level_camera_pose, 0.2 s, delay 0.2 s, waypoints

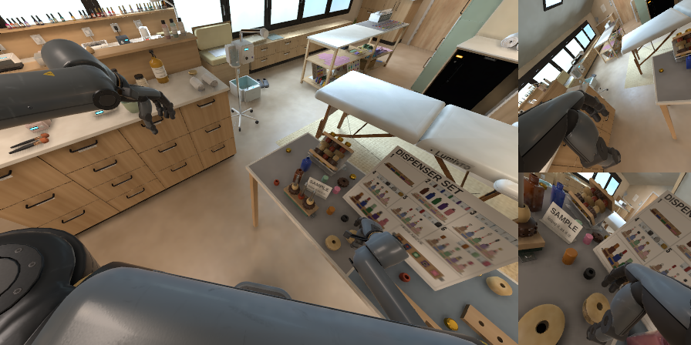R 378 678 214, -1 100 0, 54 0 84, 72, tips 17 2 123, 28 91 125, 6 91 125, -17 91 121. L -305 334 455, 0 100 0, -25 0 -97, 62, tips 16 -7 124, 27 -86 125, 6 -86 124, -16 -86 121. Base. Camera 1578, 0 79 61, 100 0 0
R594670303499600500554500584072t500500500i500500500m500500500r500500500 L424583364500600500475500403062t500500500i500500500m500500500r500500500 B500500500

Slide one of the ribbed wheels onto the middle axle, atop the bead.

R594674304499600500554500584072t500501500 L424584364500600500475500403062m500499500
